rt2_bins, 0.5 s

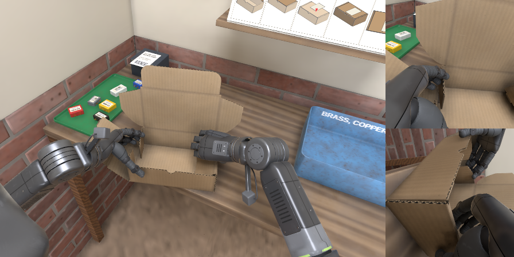R 633 -48 48, 64 22 -74, -26 96 6, 40, tips 15 19 124, 21 74 125, 4 74 126, -13 75 122, -28 77 109. L 539 123 62, 40 -60 -69, -86 -51 -5, 96, tips 15 17 121, 25 -111 121, 3 -114 122, -12 -109 120, -28 -107 100. Base. Camera 124 -168 614, 69 24 -68, 37 -93 4

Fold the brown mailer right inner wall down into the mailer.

0 129 124 125 118 147 128 148 128 128 128 128 128 128 128 128 128 128 128 128 128 128 128 128 128 127 128 128 128 0 128 128 127 128 128 128 128 128 128 128 128 128 128 128 128 128 128 128
